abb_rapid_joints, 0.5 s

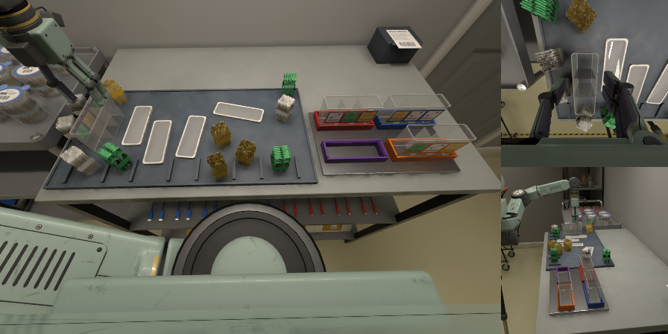R joints -89 112 80 82 70 102 3, 611 385 117, 0 0 -100, 0 -100 0, 63. Torso joints 571. Base. Head -1 60. Camera 223 -1 433, 50 -1 -87, -2 -100 0
MoveAbsJ [-89.3,111.5,80.4,82.0,69.5,102.0,3.3], vmax, fine, tool0;
g_MoveTo 62.8;
Set_torso [570.7];
Set_base [0.0,0.0,0.0];
Set_head [-1.1,59.9];

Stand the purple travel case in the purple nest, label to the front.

MoveAbsJ [-90.5,109.6,81.5,85.4,70.9,99.6,2.2], vmax, fine, tool0;
Set_base [0.0,0.1,0.0];
